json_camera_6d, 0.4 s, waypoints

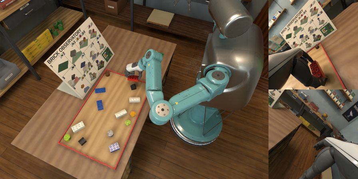R 352 -606 1223, -1 55 83, -83 -46 30, 96, tips 15 -12 123, 21 106 124, 4 106 125. L -8 -78 1003, -1 55 83, 99 15 -8, 39, tips 15 -9 124, 15 -82 125, 6 -45 63. Base. Camera 888, 1 -55 -83
{"right": {"position": [0.352, -0.606, 1.223], "rotation": [-0.552, 0.692, -0.465, -0.834, -0.464, 0.298], "gripper": 0.096, "thumb": [0.015, -0.012, 0.123], "index": [0.021, 0.106, 0.124], "middle": [0.004, 0.106, 0.125]}, "left": {"position": [-0.008, -0.078, 1.003], "rotation": [0.169, -0.820, 0.546, 0.985, 0.147, -0.085], "gripper": 0.039, "thumb": [0.015, -0.009, 0.124], "index": [0.015, -0.082, 0.125], "middle": [0.006, -0.045, 0.063]}, "base": [0.000, 0.000, 0.000]}

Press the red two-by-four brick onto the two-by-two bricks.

{"right": {"position": [0.352, -0.606, 1.224], "rotation": [-0.551, 0.692, -0.466, -0.834, -0.464, 0.298], "gripper": 0.096, "thumb": [0.015, -0.012, 0.123], "index": [0.021, 0.106, 0.124], "middle": [0.004, 0.106, 0.125]}, "left": {"position": [0.061, -0.191, 1.079], "rotation": [0.281, -0.799, 0.532, 0.960, 0.240, -0.147], "gripper": 0.024, "thumb": [0.016, -0.028, 0.122], "index": [0.016, -0.063, 0.123], "middle": [0.006, -0.045, 0.063]}, "base": [0.000, 0.000, 0.000]}
